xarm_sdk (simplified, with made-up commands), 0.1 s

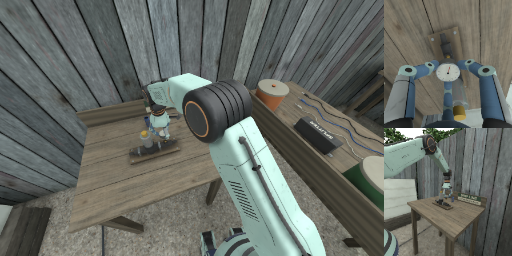R 517 306 135, 0 1 -100, -85 53 1, 42, tips 0 -29 147, 25 14 146, -25 15 147. Base. Camera 50 202 700, 65 -7 -76, -10 -99 0
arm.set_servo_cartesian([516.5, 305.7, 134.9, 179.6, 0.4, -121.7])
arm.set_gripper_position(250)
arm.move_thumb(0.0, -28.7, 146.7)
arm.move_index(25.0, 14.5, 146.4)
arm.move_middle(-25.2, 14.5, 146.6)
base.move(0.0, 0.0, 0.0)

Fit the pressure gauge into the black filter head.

arm.set_servo_cartesian([517.5, 305.6, 116.9, 179.6, 0.4, -121.8])
arm.set_gripper_position(163)
arm.move_thumb(0.0, -17.1, 142.5)
arm.move_index(9.7, 5.4, 140.0)
arm.move_middle(-10.8, 5.6, 140.4)
